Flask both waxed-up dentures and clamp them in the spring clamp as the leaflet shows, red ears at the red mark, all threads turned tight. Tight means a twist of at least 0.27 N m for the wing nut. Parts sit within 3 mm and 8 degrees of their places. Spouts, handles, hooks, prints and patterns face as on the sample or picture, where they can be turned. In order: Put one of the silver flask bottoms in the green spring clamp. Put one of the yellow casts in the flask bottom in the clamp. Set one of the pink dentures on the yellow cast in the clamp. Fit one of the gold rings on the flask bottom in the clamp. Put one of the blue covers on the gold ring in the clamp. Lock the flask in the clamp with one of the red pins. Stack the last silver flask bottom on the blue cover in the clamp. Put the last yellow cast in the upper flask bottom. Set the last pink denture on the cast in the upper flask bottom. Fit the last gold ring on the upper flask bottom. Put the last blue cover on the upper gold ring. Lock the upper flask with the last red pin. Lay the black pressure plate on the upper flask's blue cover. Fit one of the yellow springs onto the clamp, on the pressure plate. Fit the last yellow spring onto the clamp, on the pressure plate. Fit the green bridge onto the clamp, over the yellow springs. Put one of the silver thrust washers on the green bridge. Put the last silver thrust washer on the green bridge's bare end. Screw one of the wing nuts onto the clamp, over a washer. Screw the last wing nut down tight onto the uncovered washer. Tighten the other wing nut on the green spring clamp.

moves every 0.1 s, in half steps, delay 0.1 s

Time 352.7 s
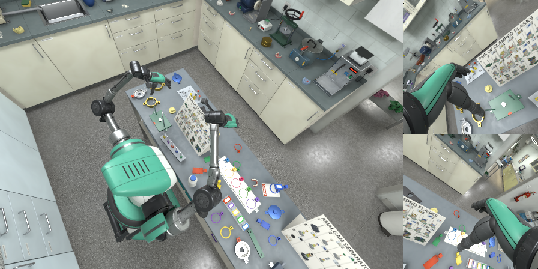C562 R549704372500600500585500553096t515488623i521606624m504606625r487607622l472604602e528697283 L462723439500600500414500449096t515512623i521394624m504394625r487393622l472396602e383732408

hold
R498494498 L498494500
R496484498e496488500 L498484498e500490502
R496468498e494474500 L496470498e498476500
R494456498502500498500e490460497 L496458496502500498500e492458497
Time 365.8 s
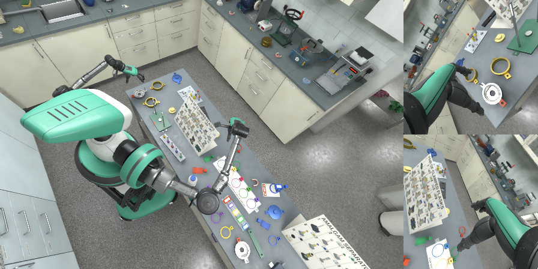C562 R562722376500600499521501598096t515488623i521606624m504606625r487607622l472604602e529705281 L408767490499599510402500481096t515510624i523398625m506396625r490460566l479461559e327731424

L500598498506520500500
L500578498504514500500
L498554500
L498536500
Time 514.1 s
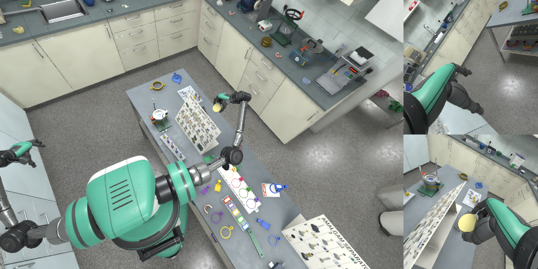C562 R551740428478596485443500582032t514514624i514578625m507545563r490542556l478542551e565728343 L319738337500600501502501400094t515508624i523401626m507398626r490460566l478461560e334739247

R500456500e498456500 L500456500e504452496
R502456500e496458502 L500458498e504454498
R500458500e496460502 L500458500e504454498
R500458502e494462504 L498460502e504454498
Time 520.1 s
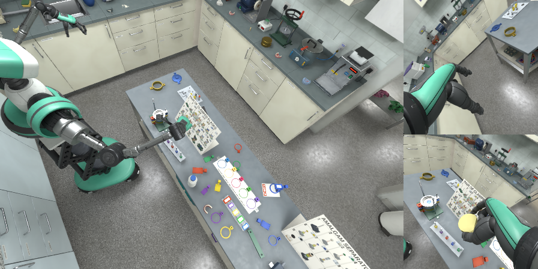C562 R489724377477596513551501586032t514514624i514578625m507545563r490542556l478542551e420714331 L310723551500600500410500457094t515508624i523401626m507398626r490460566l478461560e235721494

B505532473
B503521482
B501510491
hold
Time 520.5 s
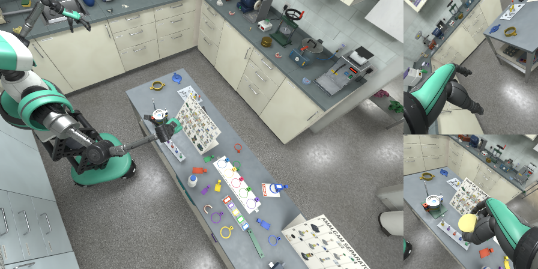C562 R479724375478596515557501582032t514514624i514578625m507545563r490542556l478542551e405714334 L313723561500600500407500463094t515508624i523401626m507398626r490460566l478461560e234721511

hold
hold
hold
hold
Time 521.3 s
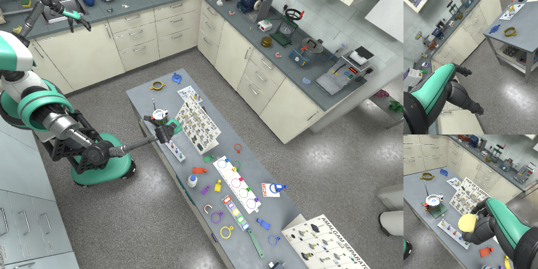C562 R479725374477596515557501582032t514514624i514578625m507545563r490542556l478542551e405714334 L313723560500600500407500463094t515508624i523401626m507398626r490460566l478461560e234721512

R478504537494498494500
R462508564491496487500
R453510581489494483500
R446512593489492481500
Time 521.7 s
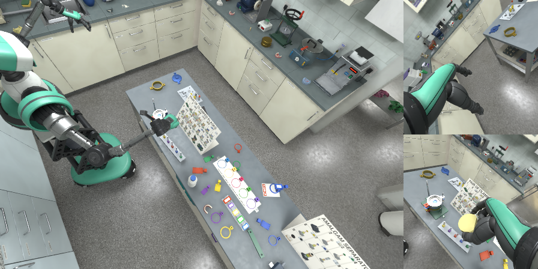C562 R473727385485599508555501583032t514514624i514578625m507545563r490542556l478542551e402720333 L313723560500600500407500463094t515508624i523401626m507398626r490460566l478461560e234721512

R444512595489494481500
R444514593489494483500
R444514593489494481500
R444514595489492481500
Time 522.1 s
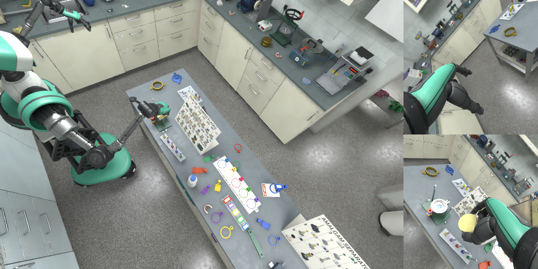C562 R462729404498600499552501586032t514514624i514578625m507545563r490542556l478542551e401725334 L313723560500600500407500463094t515508624i523401626m507398626r490460566l478461560e234721512

R444514595491492481500
R446512593491494481500
R446514593491494481500
R446514591491494481500
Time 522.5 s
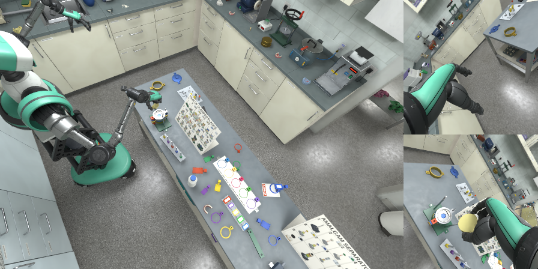C562 R451732423512599492547501588032t514514624i514578625m507545563r490542556l478542551e404724338 L313723560500600500407500463094t515508624i523401626m507398626r490460566l478461560e234721512

R446514593491492479500
R446518593489492477500
R446524593489492477500
R448532591488492473500
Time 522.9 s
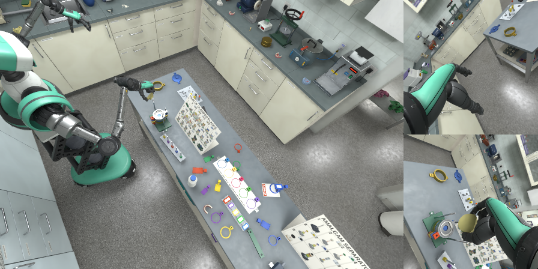C562 R442736439526596486543501590032t514514624i514578625m507545563r490542556l478542551e407727348 L313723560500600500407500463094t515508624i523401626m507398626r490460566l478461560e234721512

R452540587488492469500
R457552583486490465500
R461564580484490463500
R465574574485488459500
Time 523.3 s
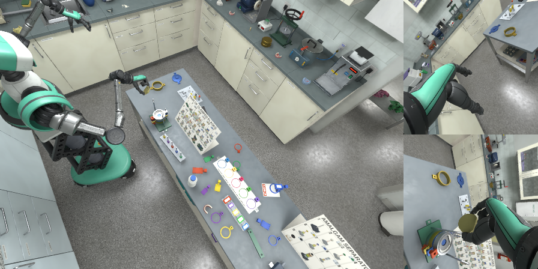C562 R432746459551583479537501593032t514514624i514578625m507545563r490542556l478542551e408734368 L313723560500600500407500463094t515508624i523401626m507398626r490460566l478461560e234721512

R470582566485488457500
R476592559485488455500
R481598551487488455500
R485602543489490457500
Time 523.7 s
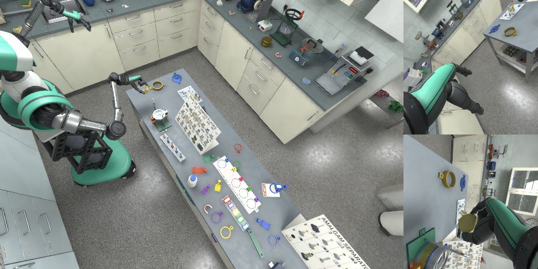C562 R428761471573564476531501595032t514514624i514578625m507545563r490542556l478542551e404740376 L313723560500600500407500463094t515508624i523401626m507398626r490460566l478461560e234721512

R488604537490490461500
R492604530490492467500e472528530
R495598520492494473500e472524528
R499582510495498480500e475520522
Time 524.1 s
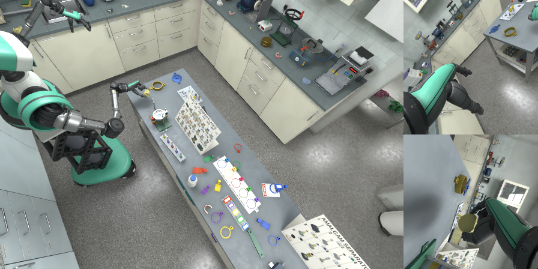C562 R426781479588541477525500597032t514514624i514578625m507545563r490542556l478542551e398747383 L313723560500600500407500463094t515508624i523401626m507398626r490460566l478461560e234721512

R498566504497498486500
R500548500
R500532498498500496500
R502514498500500498500
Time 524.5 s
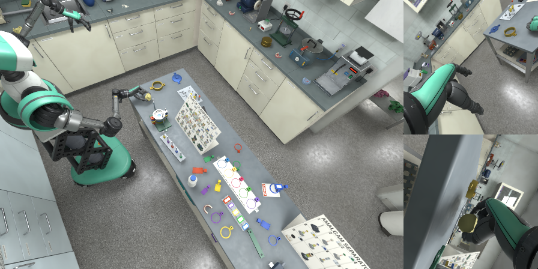C562 R425793480592532477524500597032t514514624i514578625m507545563r490542556l478542551e393751388 L313723560500600500407500463094t515508624i523401626m507398626r490460566l478461560e234721512

hold
hold
hold
R500502500t502521496i503480496r500501500
R500506500t501519497i502482497
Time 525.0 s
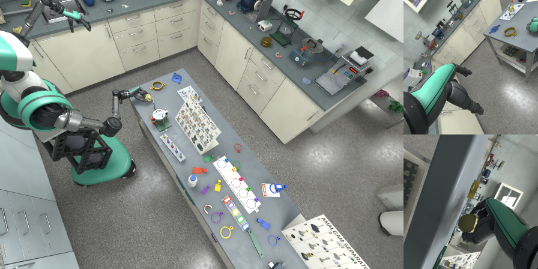C562 R426794480592532478524500597032t514514624i514578625m507545563r490542556l478542551e392751388 L313723560500600500407500463094t515508624i523401626m507398626r490460566l478461560e234721512

R498510500t501518497i502483497
R498510500t501517497i502484497
R498510500t501516498
R496508500i501485498
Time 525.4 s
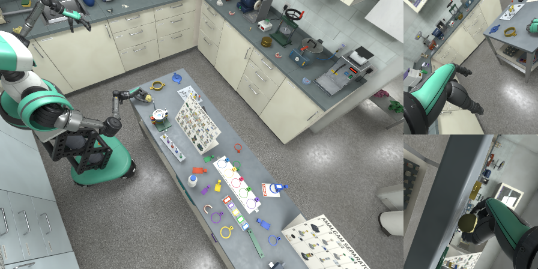C562 R425796480592532478524500597032t515514624i516578625m507545563r490543556l478542550e392751388 L313723560500600500407500463094t515508624i523401626m507398626r490460566l478461560e234721512

R492508501t501515498
R492510501
R492510501
R492510501i502485498
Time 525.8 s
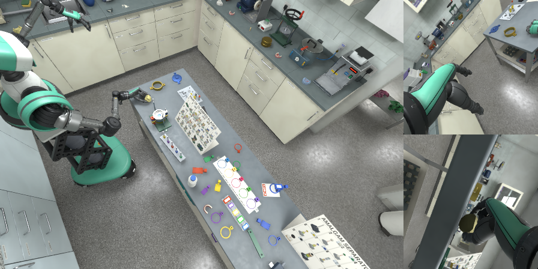C562 R424798480592532478524500597032t513514624i514578625m507545563r490543556l478542550e390752389 L313723560500600500407500463094t515508624i523401626m507398626r490460566l478461560e234721512

R492512501t504515498
R494512502
R494512500
R496510500
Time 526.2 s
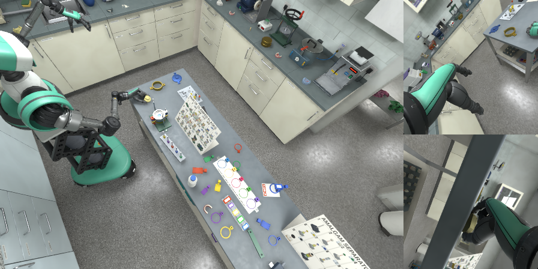C562 R422800481592532478524500597032t514514624i515578626m507545563r490543556l478542550e389753390 L313723560500600500407500463094t515508624i523401626m507398626r490460566l478461560e234721512

R496510502
R496510502
hold
hold
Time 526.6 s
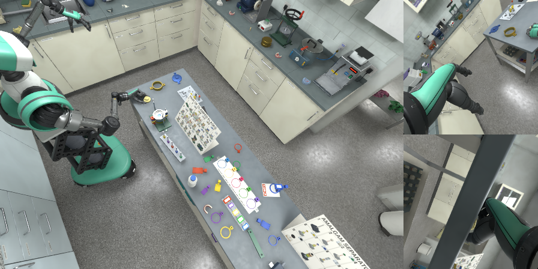C562 R421802481592532478524500597032t515514624i515578626m507545563r490543556l478542550e388754390 L313723560500600500407500463094t515508624i523401626m507398626r490460566l478461560e234721512

hold
Rt501509499i501491499
Rt500501500i500499500
Rt500499500i500501500
Rt500499500i500501500
Rt500498500i500502500
Rt500498500i500502500
Rt500493500i500507500m500499503r500498502l500499502
Rt500493500i500507500m500499506r500497504l500499503
Rt500495500r500498506l501498506
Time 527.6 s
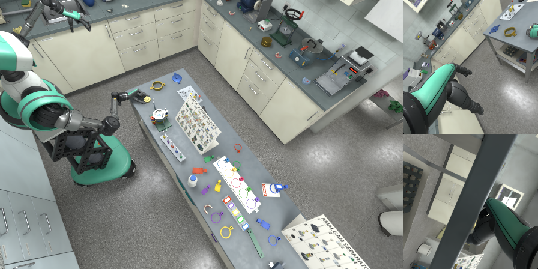C562 R421802481592532478524500597039t515510624i515583626m507545563r490543556l478541551e388754390 L313723560500600500407500463094t515508624i523401626m507398626r490460566l478461560e234721512

Rm500500506l500500504
Rm500500506r500500503l500500502
Rr500500502l500500502
R500492500r500500502
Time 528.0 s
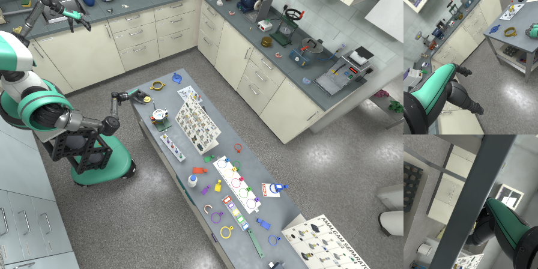C562 R421802481592532478524500597046t515505624i515588626m507544573r490540563l478540556e388754390 L313723560500600500407500463094t515508624i523401626m507398626r490460566l478461560e234721512

R500478500r500500502
R500466500501500508500r500500502l500500502
R502462498506498524500r500500502
R502466498510496539500l501500501e532480466
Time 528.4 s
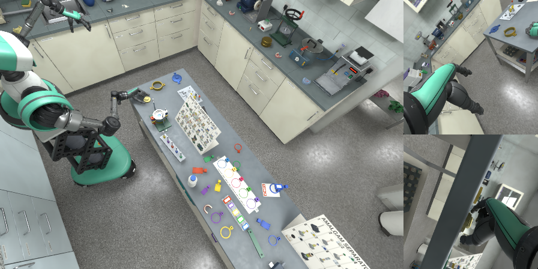C562 R421797481591536478524500597046t515505624i515588626m507544574r490540565l478540559e391752388 L313723560500600500407500463094t515508624i523401626m507398626r490460566l478461560e234721512

R502474498511496547500l501499501
R502482498511496547500
R502488498509496541500
R502490498506498532500
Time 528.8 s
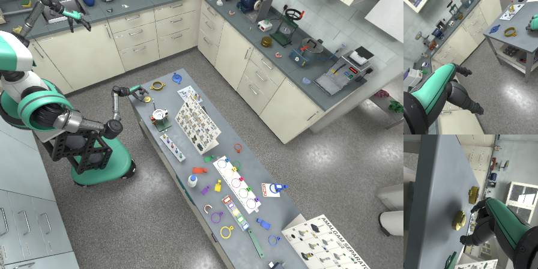C562 R421794481578561484521500598046t515505624i515588626m507544574r490540566l479539560e395749382 L313723560500600500407500463094t515508624i523401626m507398626r490460566l478461560e234721512

R500492500505498522500
R500496500503498512500
R500498500502500506500
hold
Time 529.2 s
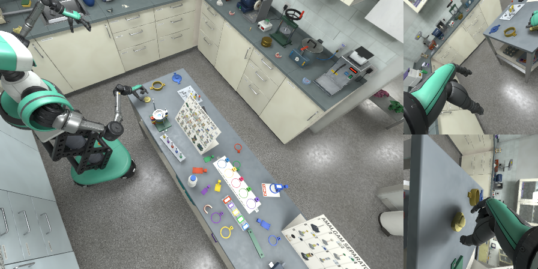C562 R421793481566574487519500598046t515505624i515588626m507544574r490540566l479539560e397748379 L313723560500600500407500463094t515508624i523401626m507398626r490460566l478461560e234721512

hold
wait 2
Rt500497500i500504500
Rt500491500i500510500
Rt500486500i500515499
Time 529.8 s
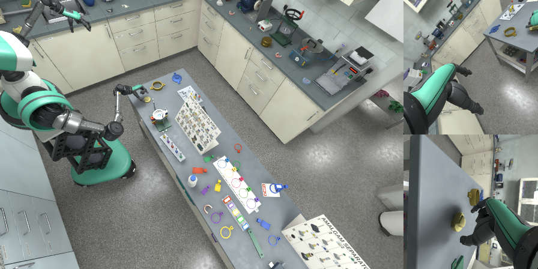C562 R421793481565575487519500598049t515503625i515591626m507544574r490540566l479539560e397748379 L313723560500600500407500463094t515508624i523401626m507398626r490460566l478461560e234721512

Rt501487499i501513498
hold
Rt500496499
hold
hold
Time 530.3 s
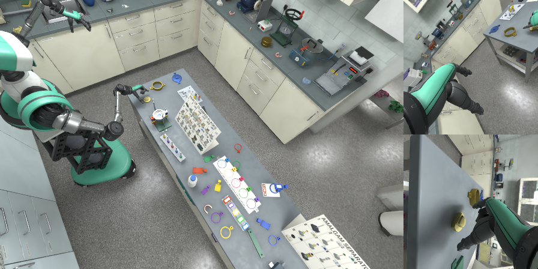C562 R421793481565575487519500598072t515488623i515606624m507544574r490540566l479539560e397748379 L313723560500600500407500463094t515508624i523401626m507398626r490460566l478461560e234721512

R502500498501498508500t500509501i500496501
R504500498503498520500t500515502i500490502
R506500496506496534500t500515499i500489501
R508500497509494549500t500511494i500487497
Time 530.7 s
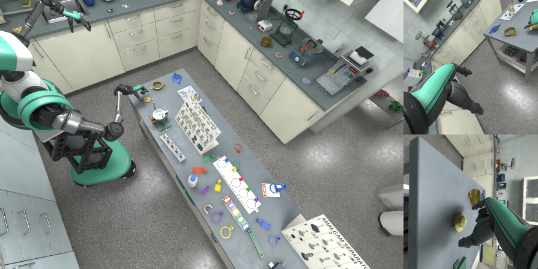C562 R421793481558581489518500598057t515499625i515598625m507544574r490540566l479539560e398747378 L313723560500600500407500463094t515508624i523401626m507398626r490460566l478461560e234721512

R510500495510494559500t500511487i500488491
R512498497510494565500t501511484i500487484
R510500497510494563500t501510488i501489486
R510502499508494559500i501490492
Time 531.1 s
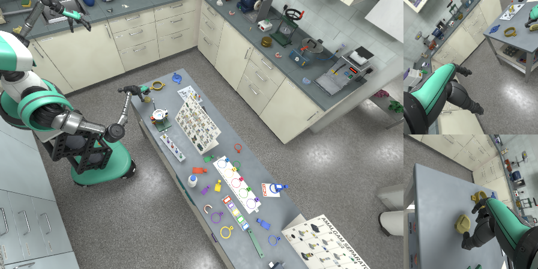C562 R422794480516599497513501599030t516516608i516578610m507544574r490540566l479539560e402742373 L313723560500600500407500463094t515508624i523401626m507398626r490460566l478461560e234721512

R508502499507496551500i501497497
R506502500505496540500t500503499i500497499
R502502500504498528500i500498499r500500499l500500499
R502500500503498518500t500501500i500499500r499500500
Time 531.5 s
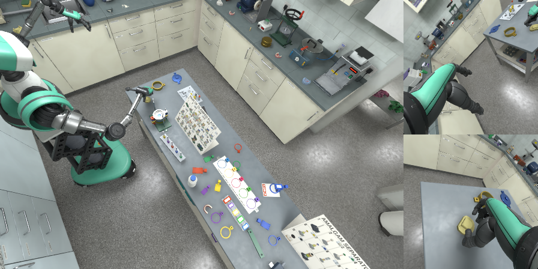C562 R422795480488599501510501600024t516520606i517574607m507544574r490540566l479539560e403741375 L313723560500600500407500463094t515508624i523401626m507398626r490460566l478461560e234721512

R500500500501500510500i500499500r500500499
Rt500503499i500496499m500500498r500500498l500500499
Rt500499500i500499500m500500501r500500501l500500501
Rt500503500i500498500m499500500r500501500l501500500
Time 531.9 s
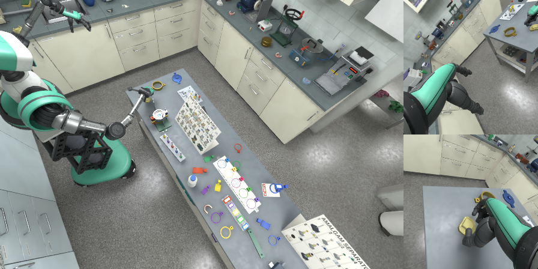C562 R421795480482598501510500600021t516521606i517571607m506544574r490540566l478539559e403742376 L313723560500600500407500463094t515508624i523401626m507398626r490460566l478461560e234721512

Rt500500501i499502501m500500501r500500501l500500501
R500504498500508500500
R502510498500516500500i500502500
R502518500500520500500t500499500i500501500
R500524500500518500500
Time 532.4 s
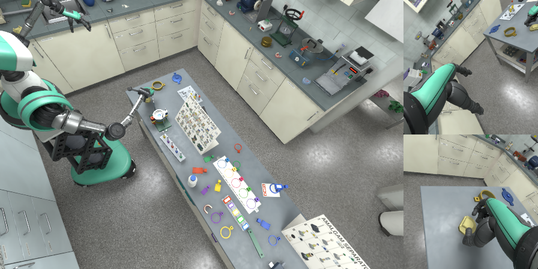C562 R422796480482598502515500599021t516522607i517572608m506544574r490540566l478539560e402742375 L313723560500600500407500463094t515508624i523401626m507398626r490460566l478461560e234721512

R500526500
R500526500
R500516500
R500506500
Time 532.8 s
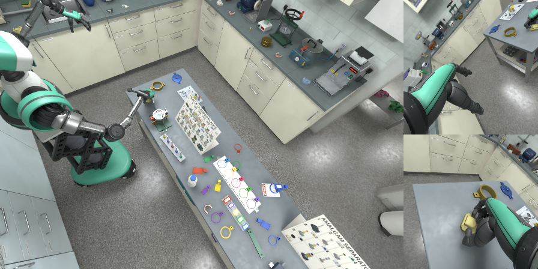C562 R422801480482598504523500597022t516521607i517573608m507544574r490540566l478539560e401744375 L313723560500600500407500463094t515508624i523401626m507398626r490460566l478461560e234721512

hold
Rt500503500i500497500
Rt501505500i501495500
hold
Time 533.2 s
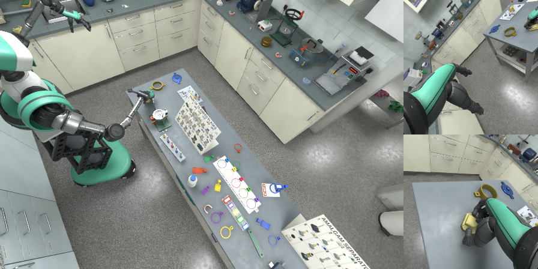C562 R422802480482598504523500597018t516523607i517570608m507544574r490540566l478539560e401744375 L313723560500600500407500463094t515508624i523401626m507398626r490460566l478461560e234721512

Ri501495500
Rt500502500i500495500
Ri500495500
Rt500500499i500499499
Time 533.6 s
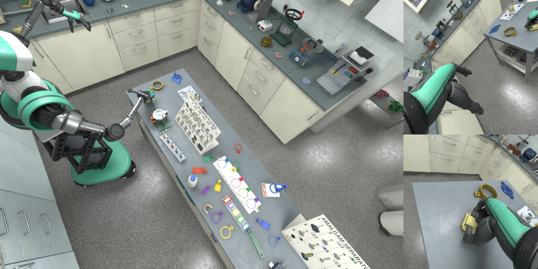C562 R422802480482598504523500597013t517526607i517565608m507544574r490540566l478539560e401744375 L313723560500600500407500463094t515508624i523401626m507398626r490460566l478461560e234721512

Rt501505497i501495497m500500498r500500498l501501498
Rt501510496i502491495m500500497r500500497
Ri502490495m500500497r500500497l501501497
Rt501511496i502488495m500500497r500500497
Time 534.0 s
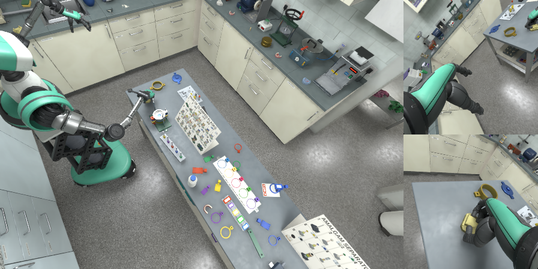C562 R422802480482598504523500597012t518527606i518565607m507544572r490540564l479540558e401744375 L313723560500600500407500463094t515508624i523401626m507398626r490460566l478461560e234721512

Rm500500497r500500497l500500498
Rm500500497r500500497l500500498
Rm500500497r500500497l500500498
hold
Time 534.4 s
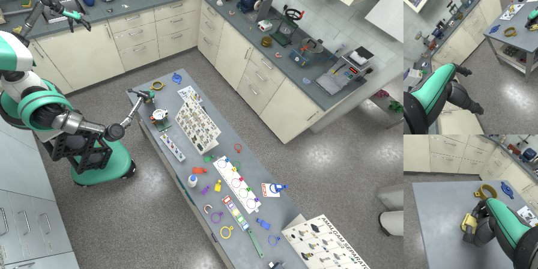C562 R422802480482598504523500597012t518527607i518565608m507544568r490540560l479540555e401744375 L313723560500600500407500463094t515508624i523401626m507398626r490460566l478461560e234721512

R500498500t500511495m500500497r500501497l500501498
R500488500500502500500
R500474496500504500500
R499458486500512500500m500501498r500501499l500501498e514484473
R496446474500524500500
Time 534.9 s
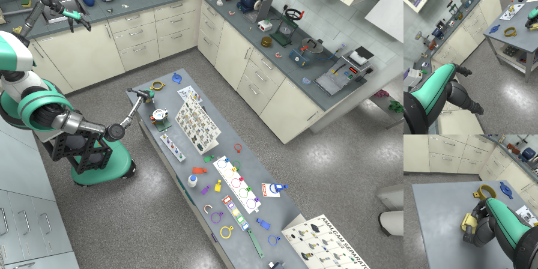C562 R422800480482598504524501597012t518527607i517565608m507544565r490541557l478541553e401744374 L313723560500600500407500463094t515508624i523401626m507398626r490460566l478461560e234721512

R495434460500536500500
R495424450500546500500r499501499
R496418442500552500500
R494414437500558502500
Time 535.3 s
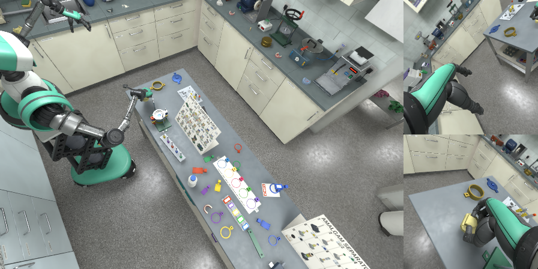C562 R421785471485598509551500586013t518527607i517565608m507545563r490542556l478542551e404739360 L313723560500600500407500463094t515508624i523401626m507398626r490460566l478461560e234721512

R494414435500560502500
R496416436498560502500
R502422438498560502500
R508426440498560502500
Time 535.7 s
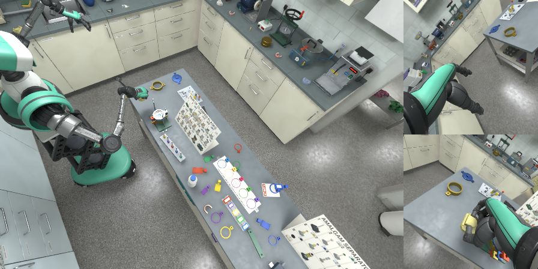C562 R421767458489598515582500558013t518527607i517565608m507545563r490542556l478542551e404735351 L313723560500600500407500463094t515508624i523401626m507398626r490460566l478461560e234721512

R516434443498560500500
R524438445498560500500
R535448448498560500500
R547458453498560502500
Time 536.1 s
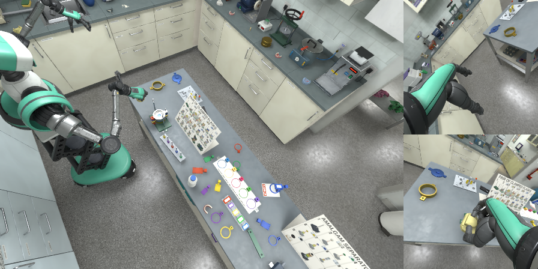C562 R425754447497598518598500518013t518527607i517565608m507545563r490542556l478542551e406733352 L313723560500600500407500463094t515508624i523401626m507398626r490460566l478461560e234721512

R565470458498560502500
R580482465498560502500
R586498469498560500500e510496533
R584512473498560500500
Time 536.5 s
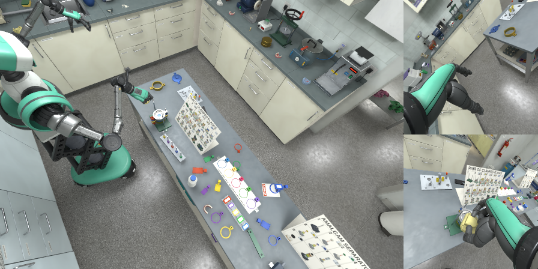C562 R437749439503598518598501481013t518527607i517565608m507545563r490542556l478542551e407732356 L313723560500600500407500463094t515508624i523401626m507398626r490460566l478461560e234721512

R574528479500560500500e510496537
R557546484500560500500e516480529
R535566490500558500500e518470525
R516580493500554500500e512478527
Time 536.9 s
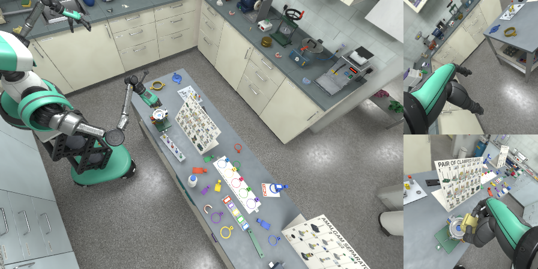C562 R452754435510598515581501442013t518527607i517565608m507545563r490542556l478542551e409731362 L313723560500600500407500463094t515508624i523401626m507398626r490460566l478461560e234721512

R504582498500542500500e502500528
R500570500500530500500e494516524
R498550500
R500530500500506500500
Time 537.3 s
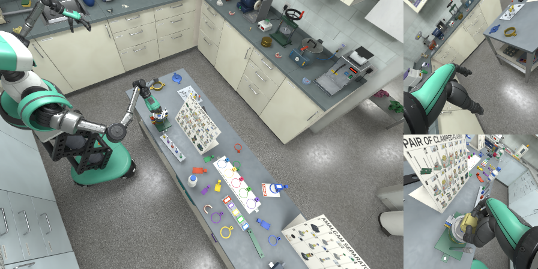C562 R454771434514598511558500419013t518527607i517565608m507545563r490542556l478542551e410730368 L313723560500600500407500463094t515508624i523401626m507398626r490460566l478461560e234721512

R500514500t499511495i502487494r500501500
hold
hold
hold
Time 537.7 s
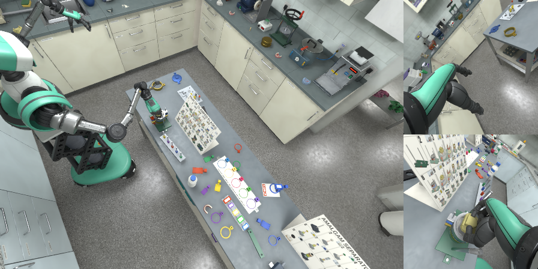C562 R454774434515598511557500418012t517527607i517565608m507545563r490543556l478542551e409731368 L313723560500600500407500463094t515508624i523401626m507398626r490460566l478461560e234721512

R498502500500498500500
R498506500498498500500
R498510500498498502500
R500510500498498502500
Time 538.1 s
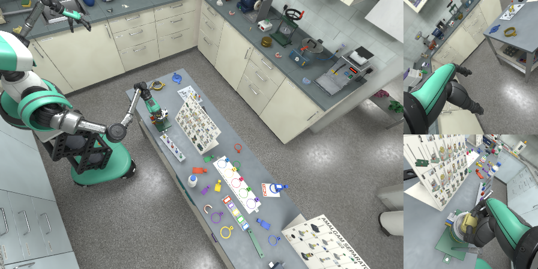C562 R454775434514598510558500419012t517527607i517565608m507545563r490543556l478542551e409731368 L313723560500600500407500463094t515508624i523401626m507398626r490460566l478461560e234721512

R500510500
R500510500
R498512500
R500512500
